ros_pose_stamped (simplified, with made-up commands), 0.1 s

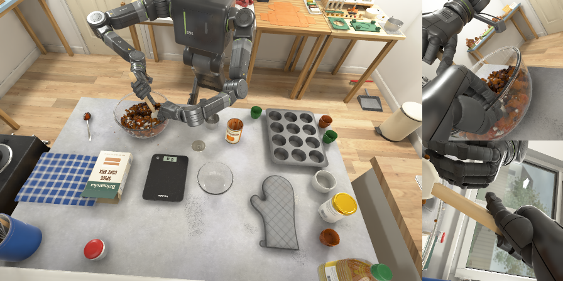R 567 -88 217, 95 -9 -30, 16 96 23, 0, tips 64 97 77, 22 43 57, 5 44 53, -13 42 47, -29 39 44. L 497 18 103, -11 -40 -91, 23 88 -42, 0, tips 16 -39 123, 19 -54 125, 3 -49 125, -12 -47 122, -27 -51 109. Base. Camera 1067 416 865, -55 -17 -82, -35 94 4
right_pose: {position: {x: 0.5673, y: -0.0882, z: 0.2168}, orientation: {x: 0.133, y: 0.796, z: 0.045, w: 0.589}}
right_gripper: {position: 0.0000}
right_thumb: {thumb_x: 0.0641, thumb_y: 0.0975, thumb_z: 0.0768}
right_index: {index_x: 0.0224, index_y: 0.0431, index_z: 0.0572}
right_middle: {middle_x: 0.0054, middle_y: 0.0443, middle_z: 0.0529}
right_ring: {ring_x: -0.0125, ring_y: 0.0417, ring_z: 0.0465}
right_little: {little_x: -0.0285, little_y: 0.0392, little_z: 0.0441}
left_pose: {position: {x: 0.4968, y: 0.0176, z: 0.1030}, orientation: {x: -0.127, y: -0.969, z: 0.211, w: 0.029}}
left_gripper: {position: 0.0000}
left_thumb: {thumb_x: 0.0158, thumb_y: -0.0391, thumb_z: 0.1234}
left_index: {index_x: 0.0190, index_y: -0.0536, index_z: 0.1251}
left_middle: {middle_x: 0.0032, middle_y: -0.0492, middle_z: 0.1249}
left_ring: {ring_x: -0.0124, ring_y: -0.0466, ring_z: 0.1221}
left_little: {little_x: -0.0268, little_y: -0.0515, little_z: 0.1087}
base: {forward: 0.0000, left: 0.0000, turn_left: 0.000}

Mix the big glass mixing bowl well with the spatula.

right_pose: {position: {x: 0.5669, y: -0.0715, z: 0.2033}, orientation: {x: 0.083, y: 0.797, z: -0.023, w: 0.598}}
right_thumb: {thumb_x: 0.0643, thumb_y: 0.0952, thumb_z: 0.0794}
right_index: {index_x: 0.0233, index_y: 0.0451, index_z: 0.0565}
right_middle: {middle_x: 0.0055, middle_y: 0.0467, middle_z: 0.0532}
right_ring: {ring_x: -0.0125, ring_y: 0.0432, ring_z: 0.0467}
right_little: {little_x: -0.0285, little_y: 0.0396, little_z: 0.0427}
left_pose: {position: {x: 0.4966, y: 0.0166, z: 0.1042}, orientation: {x: -0.128, y: -0.968, z: 0.213, w: 0.029}}
left_thumb: {thumb_x: 0.0125, thumb_y: -0.0730, thumb_z: 0.1047}
left_index: {index_x: 0.0195, index_y: -0.0314, index_z: 0.1133}
left_middle: {middle_x: 0.0050, middle_y: -0.0389, middle_z: 0.1188}
left_ring: {ring_x: -0.0120, ring_y: -0.0450, ring_z: 0.1211}
left_little: {little_x: -0.0267, little_y: -0.0514, little_z: 0.1086}
base: {forward: -0.0001, left: 0.0000, turn_left: 0.000}
